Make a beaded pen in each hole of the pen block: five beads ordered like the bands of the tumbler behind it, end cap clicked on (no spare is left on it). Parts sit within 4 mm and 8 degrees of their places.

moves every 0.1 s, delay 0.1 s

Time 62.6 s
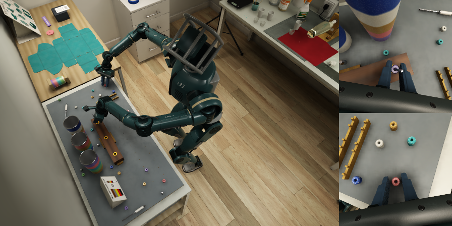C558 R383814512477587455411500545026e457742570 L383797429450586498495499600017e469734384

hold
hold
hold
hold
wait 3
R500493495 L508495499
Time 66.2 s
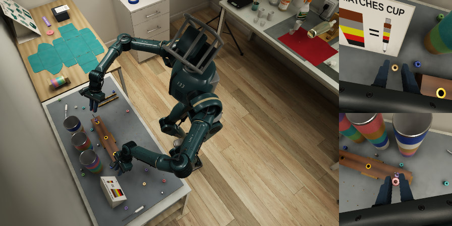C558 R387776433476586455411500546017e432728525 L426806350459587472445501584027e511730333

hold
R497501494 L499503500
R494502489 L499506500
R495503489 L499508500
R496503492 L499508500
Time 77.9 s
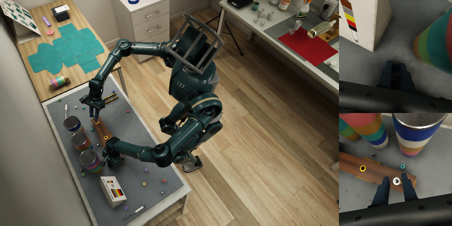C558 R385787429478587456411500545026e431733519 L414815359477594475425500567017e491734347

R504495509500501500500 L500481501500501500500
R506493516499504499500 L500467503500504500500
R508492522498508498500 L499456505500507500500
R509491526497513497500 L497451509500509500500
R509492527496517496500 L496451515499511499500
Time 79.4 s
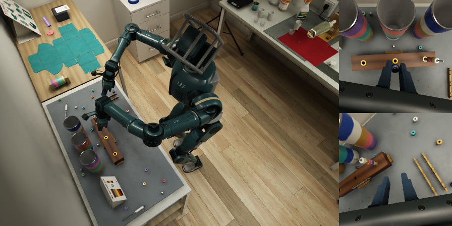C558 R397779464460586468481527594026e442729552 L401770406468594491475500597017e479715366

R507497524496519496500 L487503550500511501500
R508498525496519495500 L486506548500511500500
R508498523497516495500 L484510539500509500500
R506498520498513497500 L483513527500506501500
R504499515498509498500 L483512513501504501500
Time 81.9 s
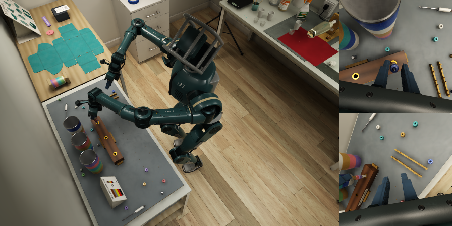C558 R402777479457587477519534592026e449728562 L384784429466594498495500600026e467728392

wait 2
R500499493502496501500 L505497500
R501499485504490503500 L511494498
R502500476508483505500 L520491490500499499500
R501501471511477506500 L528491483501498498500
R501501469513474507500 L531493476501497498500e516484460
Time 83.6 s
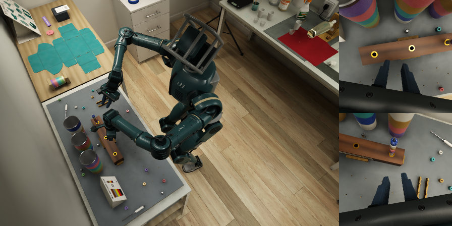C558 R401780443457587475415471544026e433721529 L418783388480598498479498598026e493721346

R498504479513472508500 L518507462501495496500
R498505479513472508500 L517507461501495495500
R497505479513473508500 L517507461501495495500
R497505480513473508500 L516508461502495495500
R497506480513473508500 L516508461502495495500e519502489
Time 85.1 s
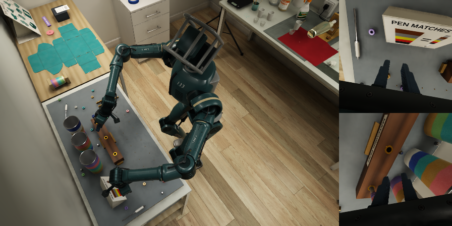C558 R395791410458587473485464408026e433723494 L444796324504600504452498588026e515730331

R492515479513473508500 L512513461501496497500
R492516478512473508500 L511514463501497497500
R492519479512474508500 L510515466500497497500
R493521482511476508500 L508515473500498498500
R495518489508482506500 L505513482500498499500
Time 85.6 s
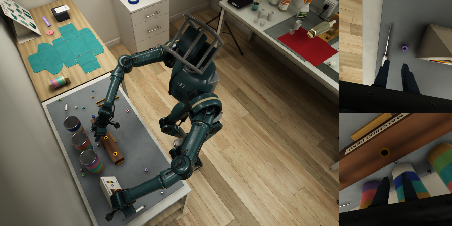C558 R390801397458587473541491409026e438734478 L451805302509599507446500584026e510737334

R497513495505489504500 L503510491
R499506498502495502500 L501506497
R500502500501498501500
hold
hold
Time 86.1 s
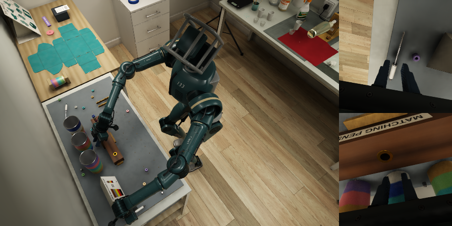C558 R389806395458587473555500416026e439736476 L452808298510599507445500583026e508739335

hold
hold
R500494500
R500490500
hold
R500500499
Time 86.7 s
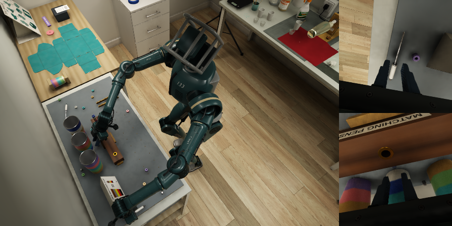C558 R389804395458587473554500416026e439735476 L452808298510599507445500583026e508738335

R500506499
R501509499
R500506500500501500500
hold
hold
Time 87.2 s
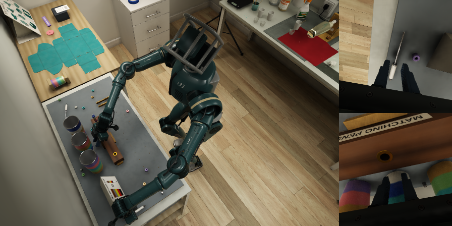C558 R389806395458587473554500416026e439737476 L452808298510599507445500583026e508738335

hold
R500507500
R500514500500499500500
R501517500
R500515500
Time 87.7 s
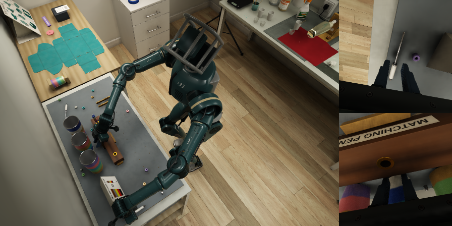C558 R389810395458587473555500416026e440738475 L452808298510599507445500583026e508738335

R500510499
R500505499
hold
hold
R500500500500500500474
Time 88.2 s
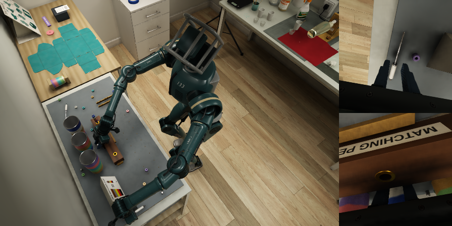C558 R389814395458587473555500416026e441742474 L452808298510599507445500583026e508738335

hold
hold
hold
hold
hold
R501491504
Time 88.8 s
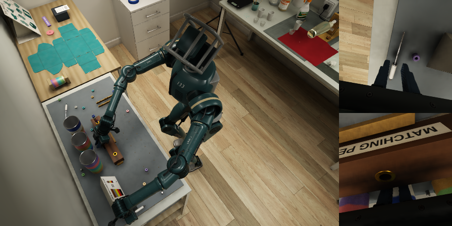C558 R389814395458587473555500416013e441742474 L452808298510599507445500583026e508738335

R501481510500501500500
R500470520500506500500
R500463528500512499500
R500461533500516499500
R500463535500517500500
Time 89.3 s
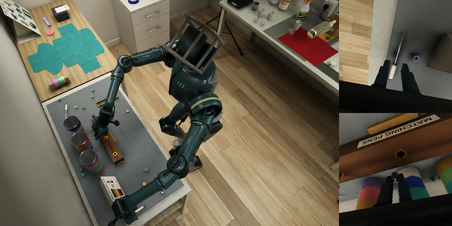C558 R389797406454587479541499409013e435727486 L452808298510599507445500583026e508739335

R499464536501517500500
R498465536501518499500
R497466536500517499500e501473522
R495469535500515500500e502476521
R492478526500510500500e501486515
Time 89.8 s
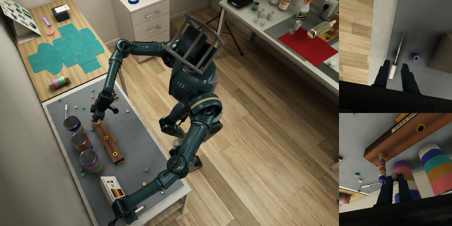C558 R388778426450587494511499401013e435712499 L452808298510599507445500583026e508739335

R491489515500506500500e500495507
R493496507e500498503
hold
hold
hold
R498501498
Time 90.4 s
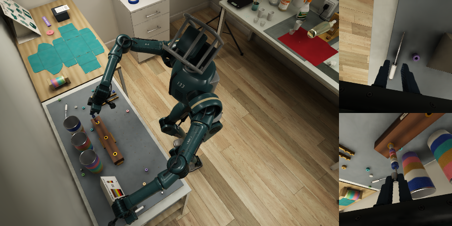C558 R385775430450587497505499400013e435710501 L452808298510599507445500583026e508738335

R496502497
R496503497
R497503498
R498505499
R499507500
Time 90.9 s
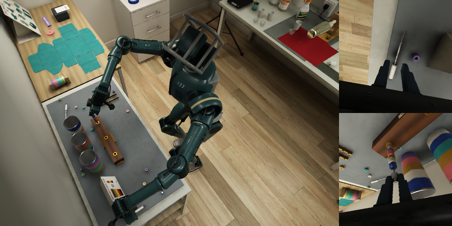C558 R384777429450587497505499400013e435712499 L452808298510599507445500583026e508739335

R501508502
R503508504
R502509503
R500509501
R500511501501500499500
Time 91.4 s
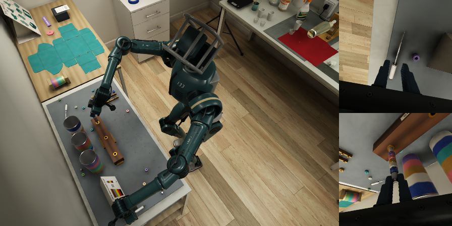C558 R384780430449586496506499400013e434713500 L452808298510599507445500583026e508738335

R500514501
R501516501
R501517501
R501517502
R500516502
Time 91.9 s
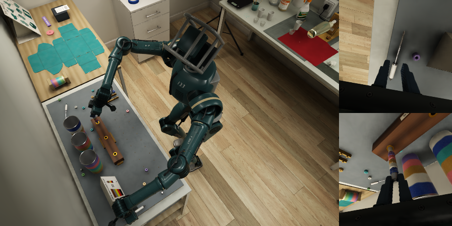C558 R384781430448585496506499400013e434713500 L452808298510599507445500583026e508739335

hold
hold
hold
R501508501501500498500
R501501500
R500498500500500499500
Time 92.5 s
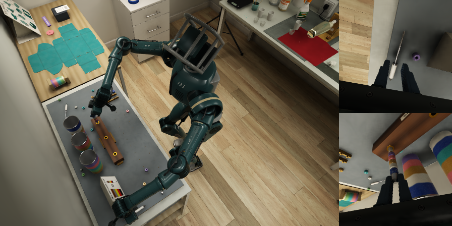C558 R384781430449586497506500400013e434713500 L452808298510599507445500583026e508739335

R500496499
R500496499500500501500
hold
hold
hold
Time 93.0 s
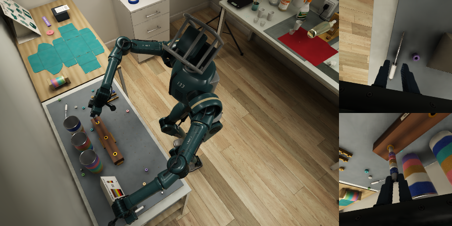C558 R384780430449586497506500400013e435713500 L452808298510599507445500583026e508738335

R501501501499500500509 L500500500
R501502502
R501502501
R500502500500500500509
R497501500
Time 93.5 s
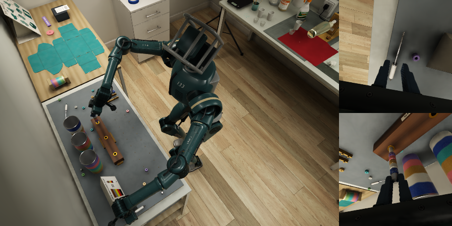C558 R385780430449586497506499400014e434713501 L452808298510599507445500583026e508738335

R495500501
R496500501
hold
hold
hold
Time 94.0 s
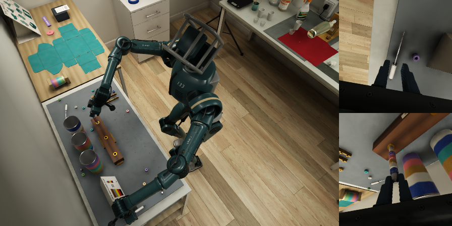C558 R383781430449586497506499400014e434713500 L452808298510599507445500583026e508738335

R500500500501500500512
hold
hold
hold
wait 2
L499506500
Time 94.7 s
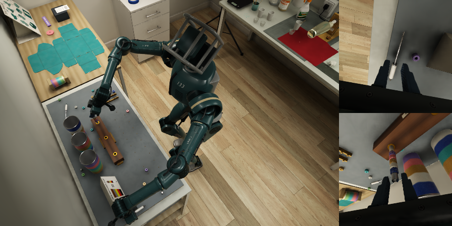C558 R383781430449586497506500400026e434713500 L452808298510599507445500583026e508738335

L499512499
L499515499500501499500
L499514500
L499510500
L499505500
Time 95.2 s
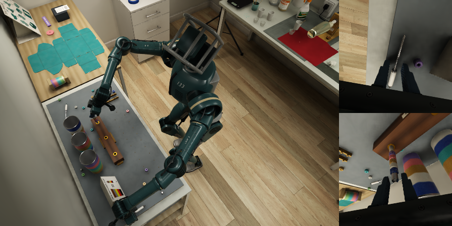C558 R383781430449586497506500400026e434713500 L451815298511599507446500584026e505742337

hold
hold
L501500500500500500474
hold
hold
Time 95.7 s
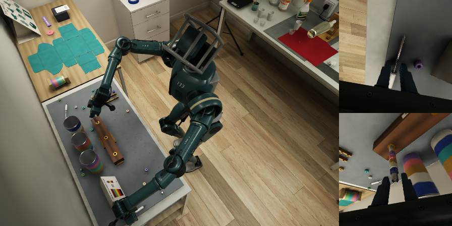C558 R383781430449586497506500400026e434713500 L451815298511599506446500584011e505743337

hold
hold
hold
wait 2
R506493502 L499490504500500501500
R511487505499501500500 L499480510499500502500
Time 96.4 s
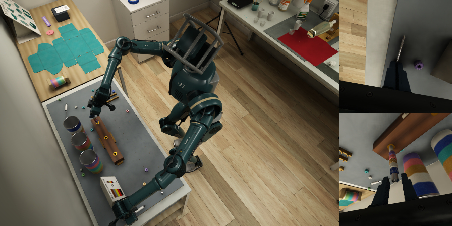C558 R383781430449586497506500400026e434713500 L451815298511599507446500584003e505743337

R506485508495506499500 L498475518496499504500e528476485
R497487511492511498500 L496476525494498506500
R492489513491513498500 L494476530494498508500
R486492514488517498500 L492476537492499511500
R480496516484522497500 L488474544489498513500
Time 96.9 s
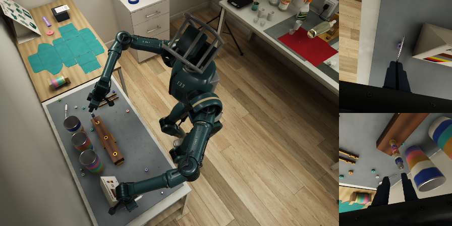C558 R383773436450587495488488401026e434709507 L449802311499600497443502582003e519732330

R478501517482525496500 L484475549487497515500
R478505515482525496500 L481477552485497517500
R479506513482525497500 L479480552485497518500
R480508512482526497500 L476482552485496519500e481491506
R481509512482526497500e499510509 L475484550484496519500e468491510
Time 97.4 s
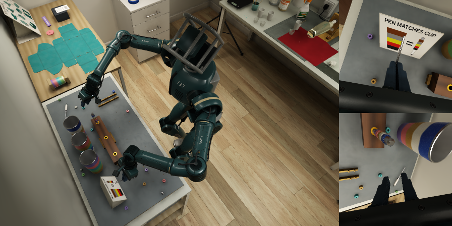C558 R372775444452587489444460427026e433714515 L439789338469590470438505578003e526727328

R482510511482525497500e499508509 L473486550483496519500e457495516
R483510511482525497500 L472488550484496519500e447499523
R483512511482525496500 L471489550484496519500e442500531
R483512510481525496500 L470489550484497519500
R483512510482526497500 L469491550484497519500
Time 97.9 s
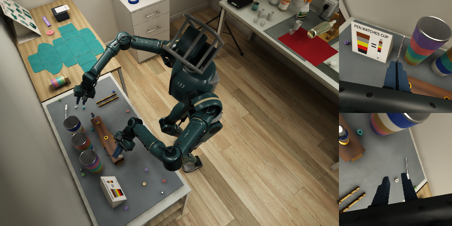C558 R362781450451586483417448479026e432720519 L424781366444560443431505572003e501724339

R484512510482526497500 L469494551485497518500e443499561
R484512510482525497500 L469496552486497516500e448487574
R484513511482525497500 L469498551488497515500e458493577
R484514510482525497500 L472504548490498513500e469504575
R483515510482526497500 L479509536492499509500e481512557
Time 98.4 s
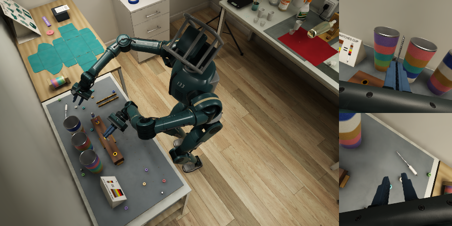C558 R352789457446581479420459544026e431728522 L405779397434519427426500567003e470725383

R484516510482526496500 L488511521495500505500e491515532
R484517510481525496500 L495508509498500502500
R483519510482525497500 L499504503
R483522511483525497500
R485524510483523497500
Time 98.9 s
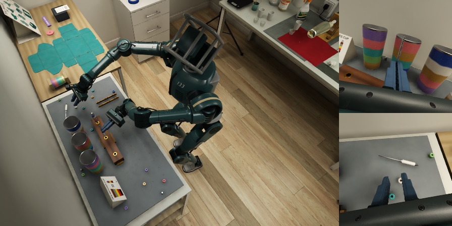C558 R343799463441578479451486586026e431737520 L402783403434512426425499567003e467729392

R489521508487518498500
R494515504492511499500
R498508501496505500500
R499502501499502500500
R500500500
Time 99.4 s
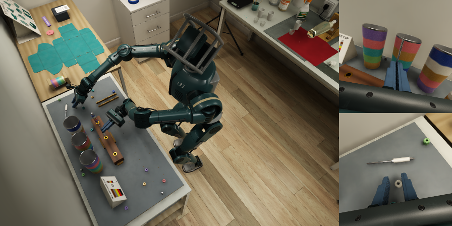C558 R339806465439576479469501595026e431742519 L402783402434513426425500567003e467729392

hold
hold
R500503500 L500501500
R500506501 L499504499
R501508501 L499505499
